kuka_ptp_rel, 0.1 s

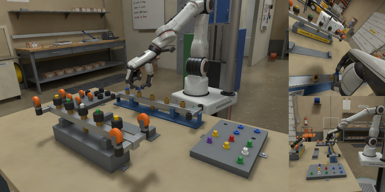R joints -12 -14 130 -50 38 50, 545 41 103, 9 -3 -100, 94 -32 9, 4, tips 25 47 154, 26 81 157, 9 64 89, -15 61 80, -31 60 73. Torso joints 404. Base. Camera 1085 815 402, -56 -76 -33, -79 61 -5

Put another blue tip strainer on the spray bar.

PTP_REL {A1 -0.03, A2 0.17, A3 0.11, A4 -0.24, A5 -0.23, A6 0.44}
GRIP(0.0)
